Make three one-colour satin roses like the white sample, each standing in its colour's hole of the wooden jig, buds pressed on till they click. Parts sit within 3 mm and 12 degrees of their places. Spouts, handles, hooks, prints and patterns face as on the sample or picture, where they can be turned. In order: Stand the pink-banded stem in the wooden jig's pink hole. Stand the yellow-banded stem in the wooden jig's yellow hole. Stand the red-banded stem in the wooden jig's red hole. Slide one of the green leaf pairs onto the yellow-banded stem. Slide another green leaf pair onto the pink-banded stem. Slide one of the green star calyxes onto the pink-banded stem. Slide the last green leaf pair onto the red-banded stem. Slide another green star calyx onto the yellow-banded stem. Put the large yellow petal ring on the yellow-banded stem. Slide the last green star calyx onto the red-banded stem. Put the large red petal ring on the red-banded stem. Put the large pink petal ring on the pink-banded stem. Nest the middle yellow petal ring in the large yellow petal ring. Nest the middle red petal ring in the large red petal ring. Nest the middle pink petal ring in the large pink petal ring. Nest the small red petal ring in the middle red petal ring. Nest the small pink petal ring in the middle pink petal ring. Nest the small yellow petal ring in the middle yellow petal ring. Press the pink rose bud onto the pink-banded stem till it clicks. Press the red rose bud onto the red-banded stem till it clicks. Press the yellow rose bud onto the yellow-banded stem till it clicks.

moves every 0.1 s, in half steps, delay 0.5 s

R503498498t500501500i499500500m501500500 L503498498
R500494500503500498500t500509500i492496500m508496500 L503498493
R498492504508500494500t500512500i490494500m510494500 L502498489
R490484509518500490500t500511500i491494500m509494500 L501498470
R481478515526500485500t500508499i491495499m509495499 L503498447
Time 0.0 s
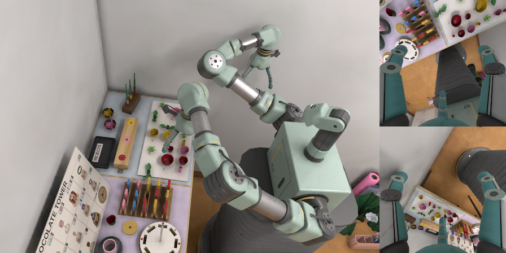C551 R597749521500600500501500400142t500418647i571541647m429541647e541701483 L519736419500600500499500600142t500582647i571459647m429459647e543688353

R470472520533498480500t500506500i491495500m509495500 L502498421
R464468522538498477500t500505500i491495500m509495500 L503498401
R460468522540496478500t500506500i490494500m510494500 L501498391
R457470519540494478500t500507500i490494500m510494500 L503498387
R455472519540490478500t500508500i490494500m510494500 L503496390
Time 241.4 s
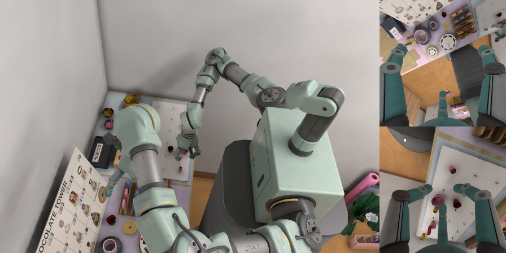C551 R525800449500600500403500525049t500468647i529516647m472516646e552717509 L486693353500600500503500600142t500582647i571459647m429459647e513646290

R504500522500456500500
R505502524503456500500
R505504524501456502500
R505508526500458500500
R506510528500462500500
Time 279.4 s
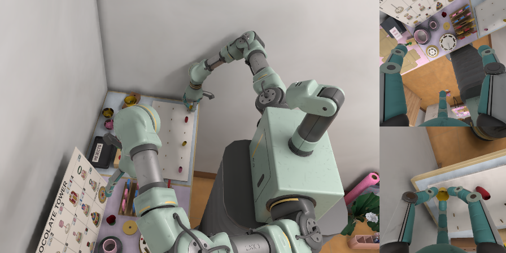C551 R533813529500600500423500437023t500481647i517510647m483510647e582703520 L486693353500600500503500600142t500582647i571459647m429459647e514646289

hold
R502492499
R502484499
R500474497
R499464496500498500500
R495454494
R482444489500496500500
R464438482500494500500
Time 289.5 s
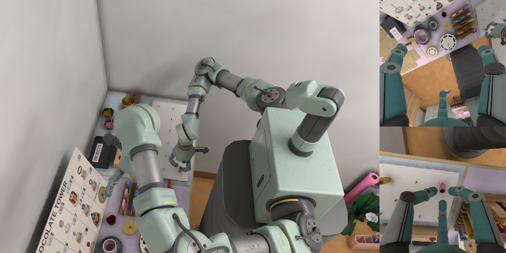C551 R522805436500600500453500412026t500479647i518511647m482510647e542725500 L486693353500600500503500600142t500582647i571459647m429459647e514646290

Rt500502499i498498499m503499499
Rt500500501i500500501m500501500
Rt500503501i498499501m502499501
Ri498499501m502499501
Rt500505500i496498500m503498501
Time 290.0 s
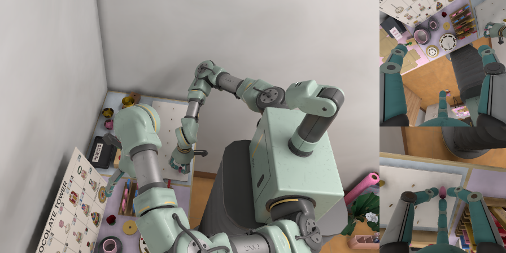C551 R522810436500600500453500412020t500481646i516509646m484509646e542728499 L486693353500600500503500600142t500582647i571459647m429459647e514646290

Rt500506500i495497500m504497500
Rt500502500i499499500m500499500
Rt500503498i496497497m505497497
Ri496497497
hold
Rm504498498
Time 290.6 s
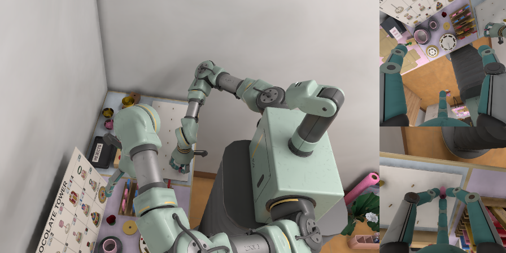C551 R521811436500600500453500412014t500485647i513508647m487508647e543728499 L486693353500600500503500600142t500582647i571459647m429459647e514646290

hold
hold
R503494498
R503490498
R502484499
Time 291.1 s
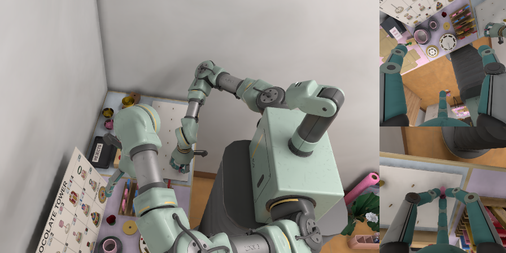C551 R521811436500600500453500412012t500486647i512507647m488507646e543728499 L486693353500600500503500600142t500582647i571459647m429459647e514646290

R502478499
R500468500
R498460501
R486450505
R472442513
R452434523
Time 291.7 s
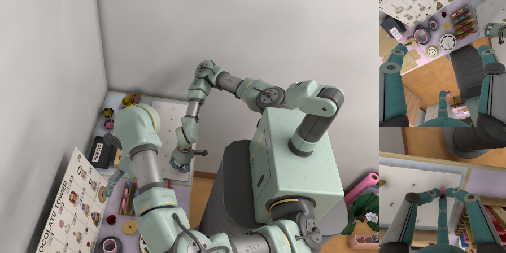C551 R521809436500600500453500412012t500486647i512507647m488507646e542727499 L486693353500600500503500600142t500582647i571459647m429459647e514646290

R436428532
R421424538
R414424541
R409424542
R409424542
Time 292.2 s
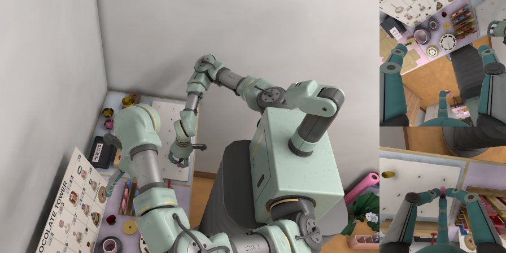C551 R518800438500600500453500412012t500486647i512507647m488507646e541722501 L486693353500600500503500600142t500582647i571459647m429459647e514646290

R408424543
R408424543
R408426543
R408424543
R410424543
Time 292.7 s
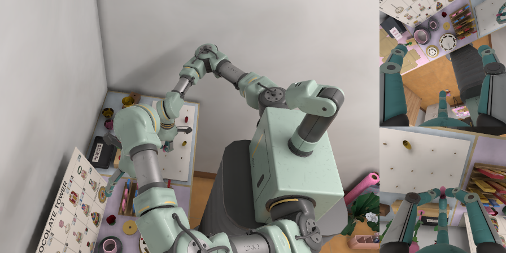C551 R500784447500600500453500412012t500486647i512507647m488507646e539710503 L486693353500600500503500600142t500582647i571459647m429459647e514646290

R410424543
R414428541
R418434538
R429446532
R443456527
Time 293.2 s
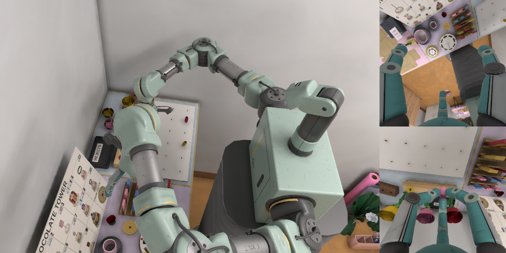C551 R479768457500600500453500412012t500486647i512507647m488507646e535702502 L486693353500600500503500600142t500582647i571459647m429459647e514646289

R461474518
R477486509
R491498504
hold
R502500499
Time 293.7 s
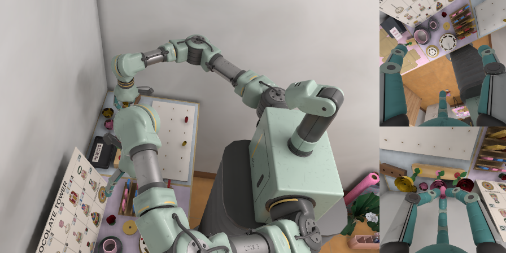C551 R461754466500600500453500412012t500486647i512507647m488507646e526695495 L486693353500600500503500600142t500582647i571459647m429459647e514646289

hold
hold
hold
hold
hold
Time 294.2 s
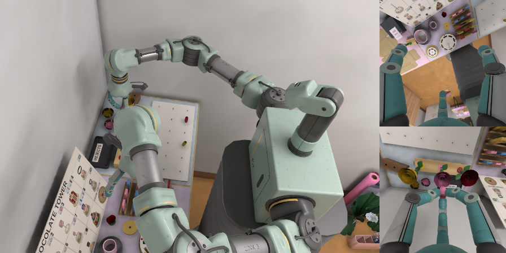C551 R456752468500600500453500412012t500486647i512507647m488507646e523694492 L486693353500600500503500600142t500582647i571459647m429459647e514646289

hold
R504496499
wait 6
R503502498
R503508498
R503526498
R503540498
R502550496
R502550496
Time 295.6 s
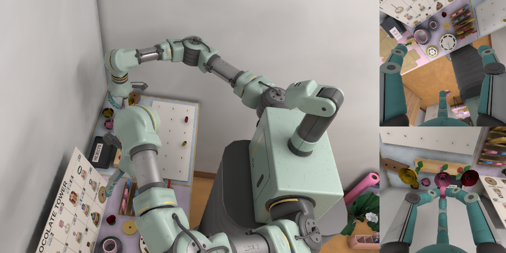C551 R456752468500600500453500412012t500486647i512507647m488507646e523694492 L486693353500600500503500600142t500582647i571459647m429459647e514646289

R500540497
R502530499
R504522499
R504518499
R504512499
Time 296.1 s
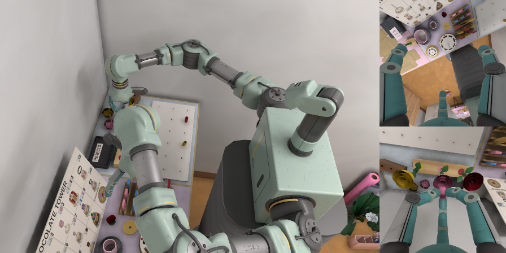C551 R456760468500600500453500412012t500486647i512507647m488507646e523698492 L486693353500600500503500600142t500582647i571459647m429459647e514646289

R504508499
hold
hold
hold
Rt500506497i493496496m507497496
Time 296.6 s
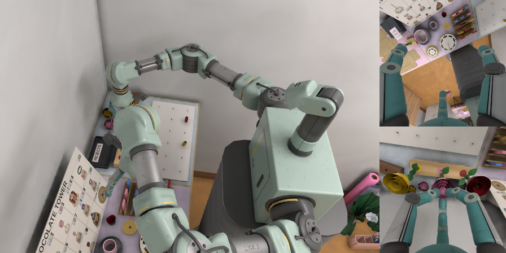C551 R456767468500600500453500412012t500486647i512507647m488507646e523702491 L486693353500600500503500600142t500582647i571459647m429459647e514646289

Rt500514493i483491490m517491490
Rt500522487i473485480m527485480
R502500499t500526483i469482474m531483474
R502504499
R502510496t500524484m530483475
R503512498
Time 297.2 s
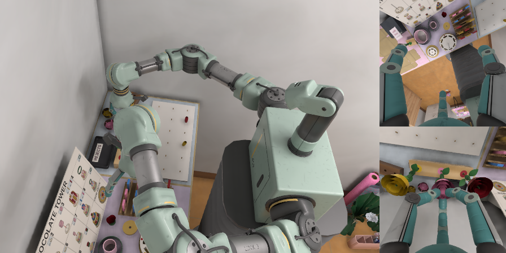C551 R456768468500600500453500412011t500486646i512507646m489507646e524703491 L486693353500600500503500600142t500582647i571459647m429459647e514646289

R503516498
R504520499
R504524499
R504530499
R504534502
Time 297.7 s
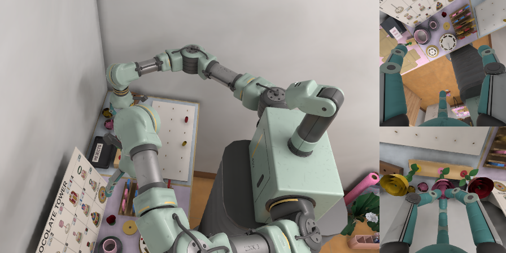C551 R456769468500600500453500412008t500489645i511507646m490507645e523703491 L486693353500600500503500600142t500582647i571459647m429459647e514646289

hold
hold
R508524504
R508516504
R508508504
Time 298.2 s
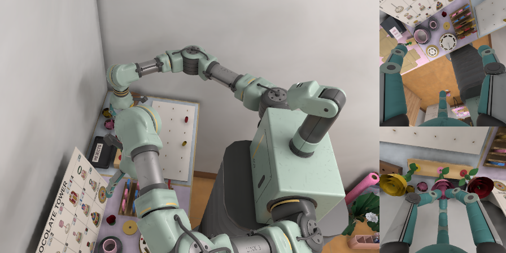C551 R456769468498600500453499412008t500489645i511507645m490507645e523704491 L486693353500600500503500600142t500582647i571459647m429459647e513646290

R507500502
R508496501
R507494500
hold
hold
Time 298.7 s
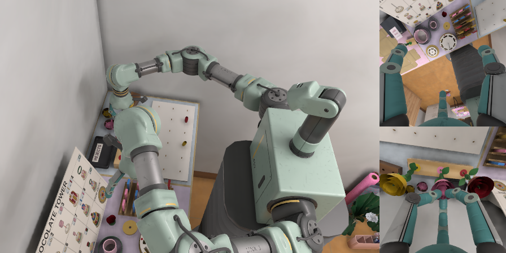C551 R456769468499600500453499412008t500489645i511507645m490507645e523704491 L486693353500600500503500600142t500582647i571459647m429459647e513646290

hold
hold
hold
R504492499498500504500t500518489i476485482m524485482
R506490501493500508500t500513494i483489489m517489489
